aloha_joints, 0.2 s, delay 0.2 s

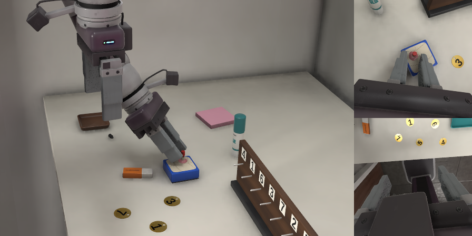R joints -30 25 29 89 0 37 30, 413 17 270, 0 0 -100, 0 -100 0, 94. L joints 9 79 16 64 106 28 33, 607 178 44, 50 -38 -78, -60 -80 0, 24. Torso joints 815. Camera 203 -792 667, 34 82 -46, 93 -37 2
[0.165, 1.378, 0.281, 1.119, 1.843, 0.490, 0.580, 0.25, -0.528, 0.429, 0.511, 1.550, -0.002, 0.652, 0.528, 1.00, 0.815]

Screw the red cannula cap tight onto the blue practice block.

[0.078, 1.456, -0.021, 1.260, 1.303, 0.274, 1.306, 0.26, -0.528, 0.429, 0.511, 1.549, -0.002, 0.653, 0.528, 1.00, 0.815]
